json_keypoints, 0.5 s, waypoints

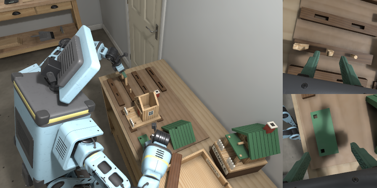R 365 -376 935, 10 33 -94, 96 -28 1, 90. L 587 170 984, 32 -10 -94, -29 -96 0, 45. Base. Camera -25 -730 1923, 45 52 -73, 75 -66 0
{"right": {"points": [352.5, -414.7, 1047.7, 312.0, -360.3, 934.5, 417.5, -390.8, 935.3]}, "left": {"points": [548.2, 182.0, 1096.6, 578.0, 139.2, 983.8, 596.5, 201.2, 983.7]}, "base": [0.0, 0.0, 0.000]}

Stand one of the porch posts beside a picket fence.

{"right": {"points": [352.4, -414.8, 1047.8, 311.9, -360.4, 934.6, 417.3, -390.9, 935.5]}, "left": {"points": [556.2, 176.9, 1068.7, 587.5, 137.0, 955.8, 604.6, 194.9, 956.2]}}
